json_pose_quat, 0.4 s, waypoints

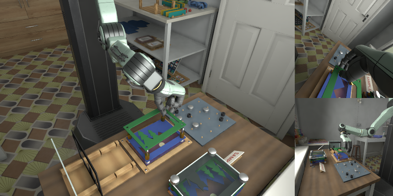R 642 -10 820, 0 4 -100, -1 100 4, 6, tips 19 42 148, 31 67 150, 8 68 149, -13 51 68. Base. Camera 1057 -388 1304, -65 45 -61, 57 82 1
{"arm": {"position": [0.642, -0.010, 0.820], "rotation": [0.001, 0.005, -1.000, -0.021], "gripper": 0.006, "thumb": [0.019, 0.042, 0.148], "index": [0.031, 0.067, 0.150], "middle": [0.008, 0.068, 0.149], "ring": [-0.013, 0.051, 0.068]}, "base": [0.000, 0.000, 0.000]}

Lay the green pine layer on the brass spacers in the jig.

{"arm": {"position": [0.674, -0.003, 0.820], "rotation": [-0.004, -0.186, -0.982, -0.019], "gripper": 0.000, "thumb": [0.022, 0.064, 0.140], "index": [0.029, 0.056, 0.146], "middle": [0.007, 0.059, 0.145], "ring": [-0.013, 0.050, 0.068]}}
